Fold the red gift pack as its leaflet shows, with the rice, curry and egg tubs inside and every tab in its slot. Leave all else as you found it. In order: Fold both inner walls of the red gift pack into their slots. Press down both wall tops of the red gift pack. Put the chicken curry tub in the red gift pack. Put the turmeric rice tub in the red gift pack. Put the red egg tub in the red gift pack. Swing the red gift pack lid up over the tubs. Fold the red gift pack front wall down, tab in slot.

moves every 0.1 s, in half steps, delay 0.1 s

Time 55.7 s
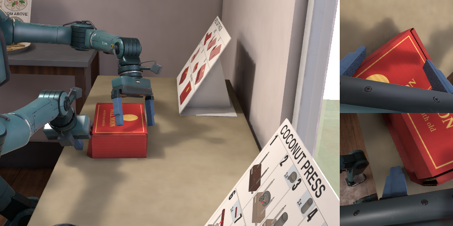C521 R446638554513578561599490491000e424587447 L484625562515586452435472429110e432583650

R502468480500502500513 L501468528501498496500
R505438457499506501532 L497442558501498493500
R511430447499514504500 L482448580501496490500e465468572
R523438444499522507540 L465472589503492489500
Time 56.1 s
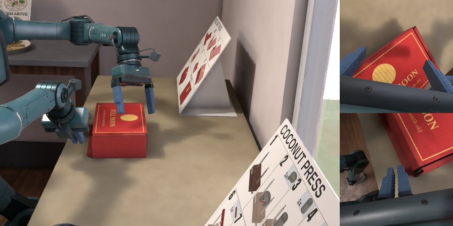C521 R447628546516579559599491486016e417581441 L482616573521586453435476428110e427578660

R530440440499524510534 L457480594504490490500
R530440440497526511540 L454482594504490490500
R533440440497526511536 L456482596504492490500
R530446443497524509500 L454482597504492490500
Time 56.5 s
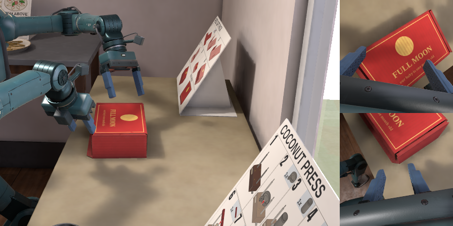C521 R454614533521581555594498467052e408576436 L473612594531585457439484423110e412576679

R518466464499516504500 L456482596504492490500
L456482596503490489500
L454482597503490489500
L457484589504492490500
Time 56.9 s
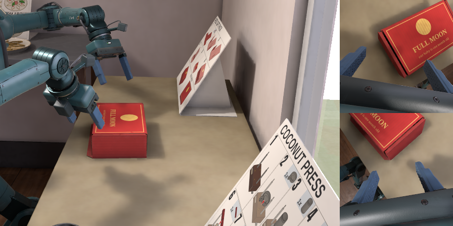C521 R456610528523582553592500460070e406574435 L463607615542582462443491418110e391575692

L474490553
L492498517501498499500
hold
hold
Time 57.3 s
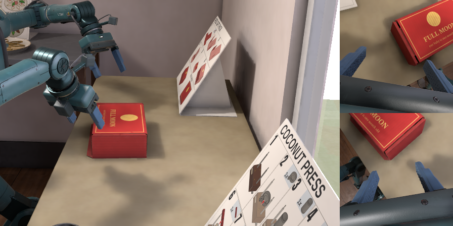C521 R456610528523582553592500460070e406574435 L459606622545581464445493417110e382574695

hold
hold
hold
hold
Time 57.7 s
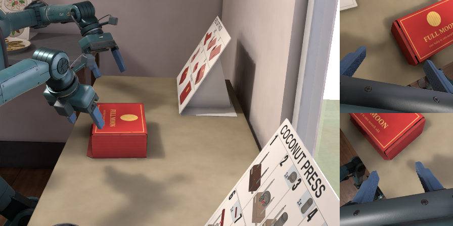C521 R456610528523582553592500460070e406574435 L459606622545582464445493417110e383574695

hold
hold
hold
hold
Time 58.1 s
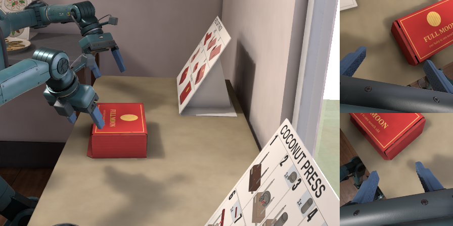C521 R456610528523582553592500460070e406574435 L459606622545582464445493417110e383574695

done
